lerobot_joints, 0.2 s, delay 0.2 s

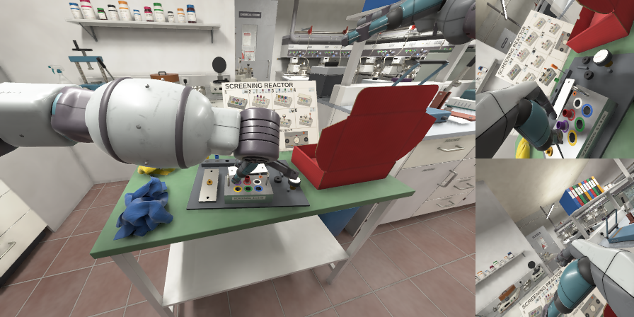R joints 80 60 8 134 -132 81 -77, 651 -363 452, 78 57 -26, 62 -75 24, 119, tips 21 -14 152, 30 130 154, 6 130 155. L joints 139 19 -97 120 52 -91 68, 669 -95 81, 25 34 -91, -89 44 -9, 12, tips 21 -35 153, 23 -81 154, 9 -54 92. Torso joints 283. Camera 265 -17 403, 83 -16 -54, -19 -98 0
{"right_j1.pos": 80.1, "right_j2.pos": 59.9, "right_j3.pos": 8.1, "right_j4.pos": 134.0, "right_j5.pos": -132.1, "right_j6.pos": 80.9, "right_j7.pos": -76.6, "right_grip.pos": 100, "right_thumb_x.pos": 21.3, "right_thumb_y.pos": -13.6, "right_thumb_z.pos": 151.9, "right_index_x.pos": 29.9, "right_index_y.pos": 129.6, "right_index_z.pos": 153.6, "right_middle_x.pos": 5.7, "right_middle_y.pos": 130.3, "right_middle_z.pos": 154.5, "left_j1.pos": 138.8, "left_j2.pos": 19.4, "left_j3.pos": -96.9, "left_j4.pos": 119.8, "left_j5.pos": 52.3, "left_j6.pos": -91.4, "left_j7.pos": 68.4, "left_grip.pos": 10, "left_thumb_x.pos": 21.1, "left_thumb_y.pos": -35.1, "left_thumb_z.pos": 152.8, "left_index_x.pos": 23.1, "left_index_y.pos": -80.7, "left_index_z.pos": 154.5, "left_middle_x.pos": 8.9, "left_middle_y.pos": -54.1, "left_middle_z.pos": 92.2, "t1.pos": 283.4}

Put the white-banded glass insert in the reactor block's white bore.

{"right_j1.pos": 79.6, "right_j2.pos": 59.8, "right_j3.pos": 8.3, "right_j4.pos": 134.1, "right_j5.pos": -132.3, "right_j6.pos": 80.8, "right_j7.pos": -76.6, "right_grip.pos": 100, "right_thumb_x.pos": 21.2, "right_thumb_y.pos": -13.5, "right_thumb_z.pos": 151.9, "right_index_x.pos": 30.0, "right_index_y.pos": 129.5, "right_index_z.pos": 153.6, "right_middle_x.pos": 5.7, "right_middle_y.pos": 130.2, "right_middle_z.pos": 154.5, "left_j1.pos": 139.1, "left_j2.pos": 17.8, "left_j3.pos": -96.5, "left_j4.pos": 110.1, "left_j5.pos": 53.6, "left_j6.pos": -87.4, "left_j7.pos": 61.9, "left_grip.pos": 10, "left_thumb_x.pos": 21.3, "left_thumb_y.pos": -35.6, "left_thumb_z.pos": 152.8, "left_index_x.pos": 23.0, "left_index_y.pos": -80.3, "left_index_z.pos": 154.4, "left_middle_x.pos": 8.9, "left_middle_y.pos": -54.2, "left_middle_z.pos": 92.4, "t1.pos": 285.7}
